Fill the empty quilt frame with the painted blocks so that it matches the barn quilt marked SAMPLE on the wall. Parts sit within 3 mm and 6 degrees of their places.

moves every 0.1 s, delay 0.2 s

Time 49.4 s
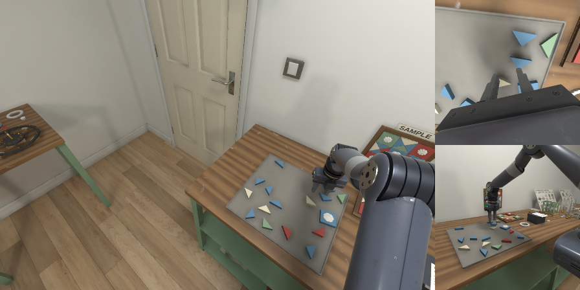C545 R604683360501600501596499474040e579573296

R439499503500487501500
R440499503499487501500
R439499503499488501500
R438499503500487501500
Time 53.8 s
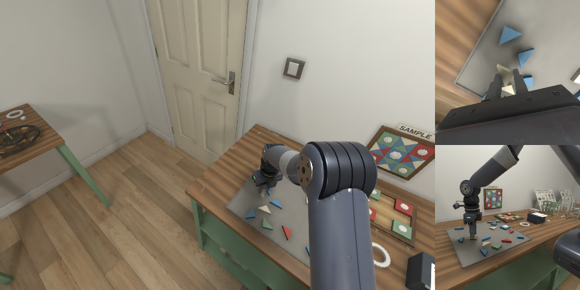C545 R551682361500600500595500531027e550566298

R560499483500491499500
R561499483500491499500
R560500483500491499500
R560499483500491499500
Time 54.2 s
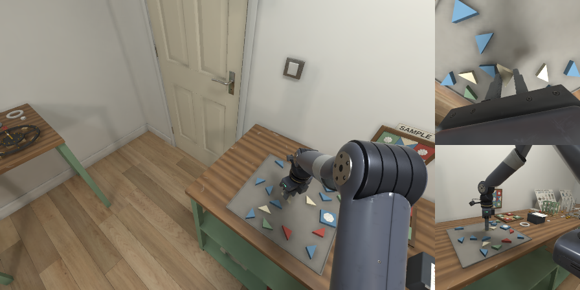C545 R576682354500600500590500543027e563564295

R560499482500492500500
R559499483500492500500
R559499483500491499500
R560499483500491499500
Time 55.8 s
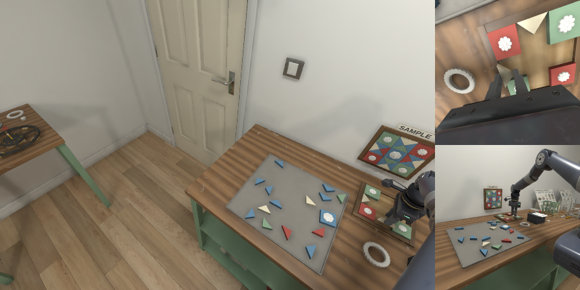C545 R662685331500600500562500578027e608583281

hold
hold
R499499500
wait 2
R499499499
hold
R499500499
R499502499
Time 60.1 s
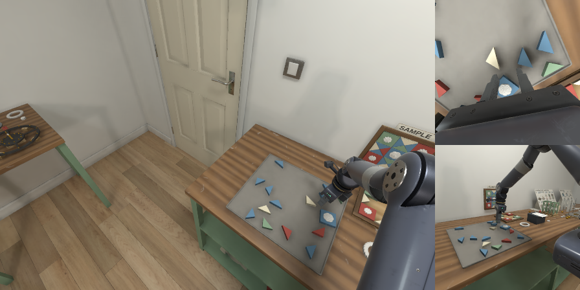C545 R605683351495599510585499552040e582566290

R491502502
R497501500
hold
hold
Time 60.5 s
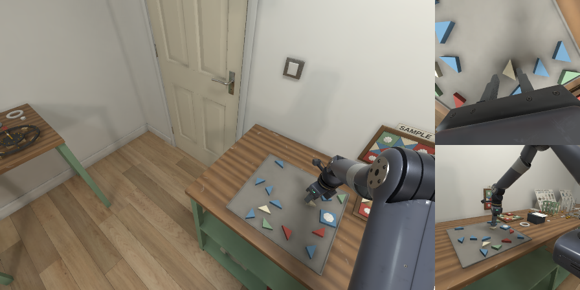C545 R596685354494599511588500548040e576566292

R501499499
hold
hold
R501499498
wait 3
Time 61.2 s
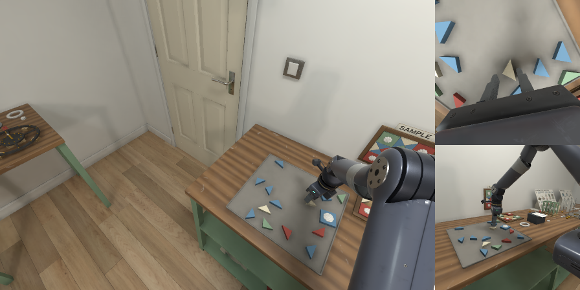C545 R597685354494599511588500548040e576566292

R500504499501501500500
R500509500
R500512499
R500512499
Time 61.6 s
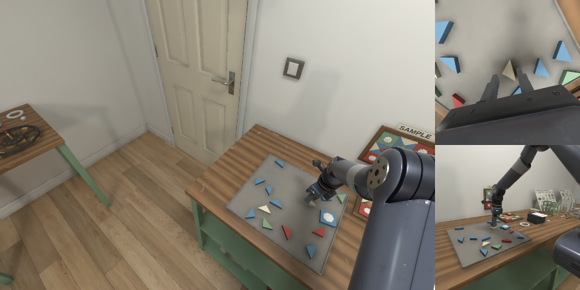C545 R597686354494599512588500547040e577566292

R500509499
R500506500
hold
R500500499500501501483
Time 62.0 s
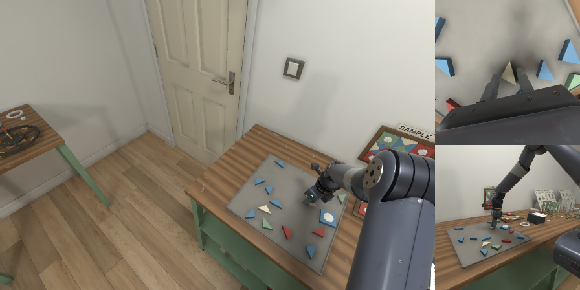C545 R597691354494599512588500547040e577569294

hold
hold
hold
R499498498
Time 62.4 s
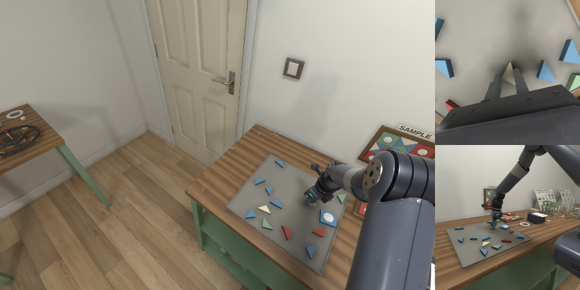C545 R597692354493599512589500546028e578570295

R499494498
R500488499501500500495
R504481499501501500500
R510477497500503500500
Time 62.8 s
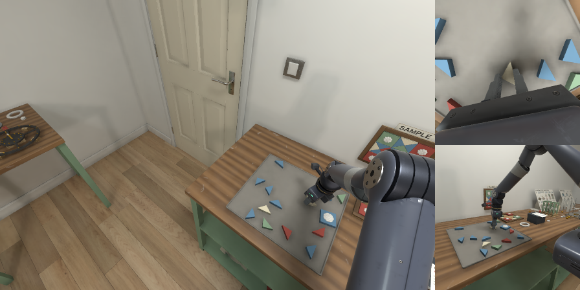C545 R596690354493599512589500546027e578569294

R524483494499507500500
R539492490499512500500
R552497487499517500500
R558499487499519499500
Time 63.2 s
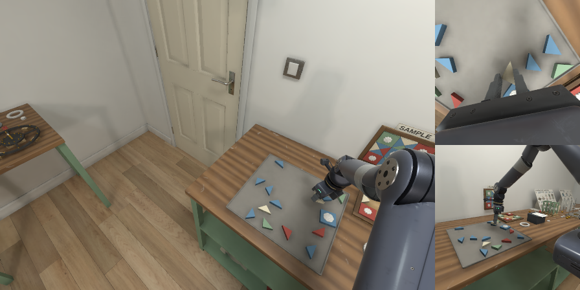C545 R604683353494599512592501539027e579565291

R560500486499519499500
R561499486500519499500
R560499486500519499500
R559499486500520499500
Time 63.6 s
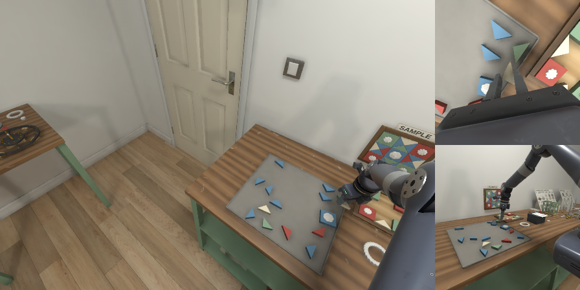C545 R629683347498599512599501512027e590569287

R560499486500520500500
R560498486500519500500
R561499486501519499500
R559499486501519499500
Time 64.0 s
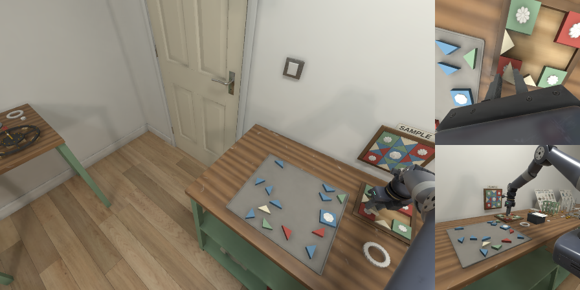C545 R655682341501599511598501482027e602578283

R553501488501518499500
R547504489501516499500
R532505492501510499500
R516504496500505499500
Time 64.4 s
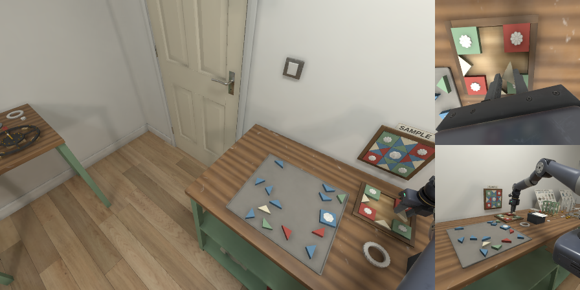C545 R680683336505599511590500456027e614592280

R506501499500502499500
R501500499
hold
hold
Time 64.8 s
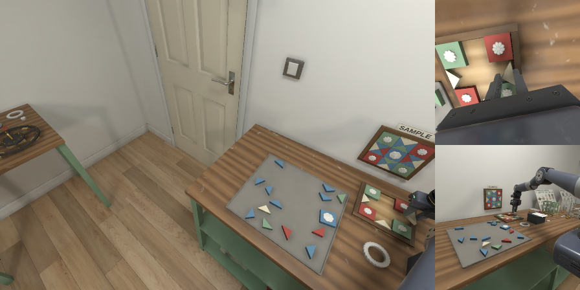C545 R687685334507599511586500449027e618602279

hold
hold
R498499500
R498499501
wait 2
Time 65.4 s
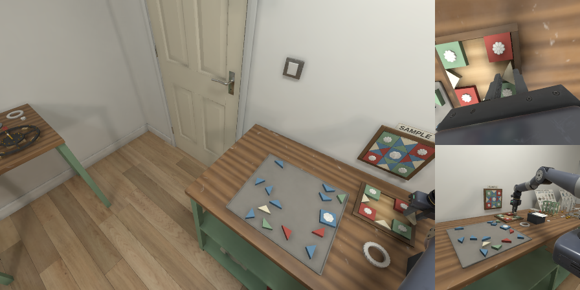C545 R687685335507599511586500449027e618602279

hold
R499500499
R499503498500501500500
R499505498
R499505498
R499505499
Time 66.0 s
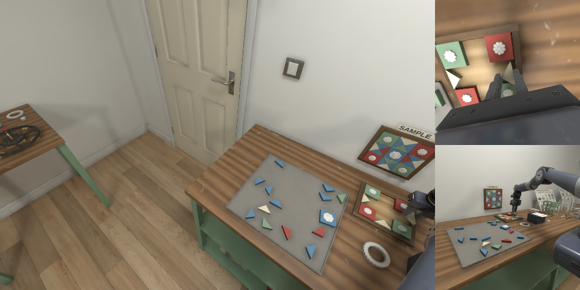C545 R686685335507599511586500449027e618602279

R500505499
R500505500
R499505499
R499505499
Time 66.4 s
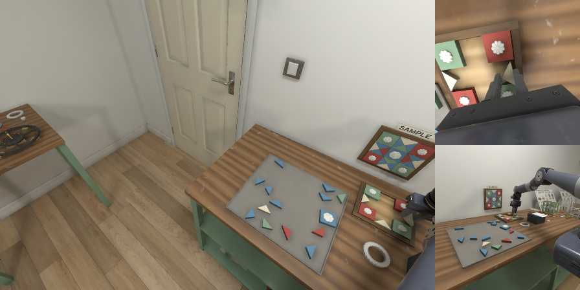C545 R686688334507599511586500449027e618603279

R500504499
R501504499500504501500
R503503498500510501500
R504502497500512500500
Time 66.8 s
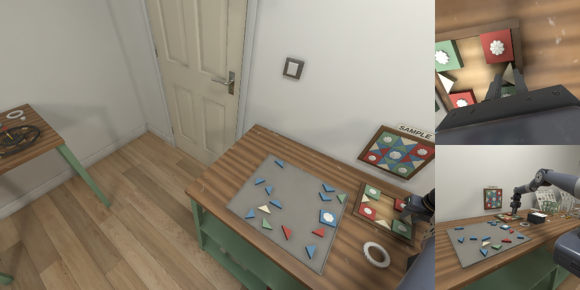C545 R686690334507599511586500449027e618605279

R502500498500508499500
hold
hold
R500499499500500500510
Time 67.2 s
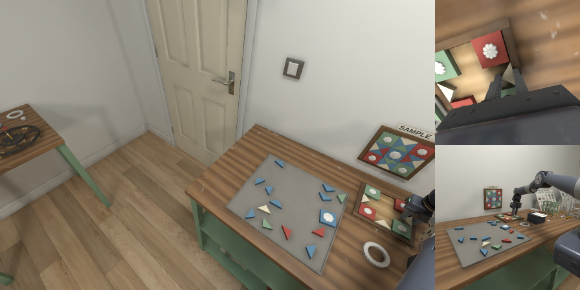C545 R688692334508599510578500437027e619607279

R500499499500500500506
hold
hold
hold
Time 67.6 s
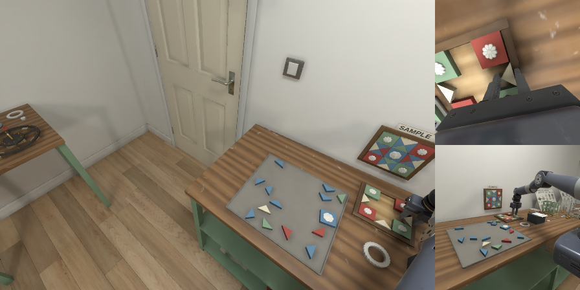C545 R688692334508599510578500437033e619607279

R499496500
R499491500
R493484500500500501500
R485479500500501502519
R471480501499503503500
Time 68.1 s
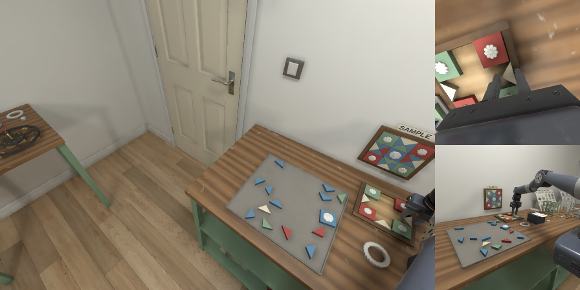C545 R688689334508599510578500437033e619606279

R455488502497506505500
R444496503497507507500
R439499504497507508500
R439499504496507508500
